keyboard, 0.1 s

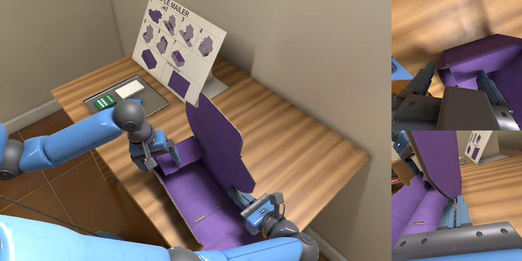R 105 721 377, -60 21 77, 79 2 61, 6. L -104 707 460, 24 97 3, 96 -24 12, 90. Base. Camera 774, 0 77 64, 100 0 0

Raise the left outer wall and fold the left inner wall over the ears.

R> x6 L> d1 r1 j1 x1
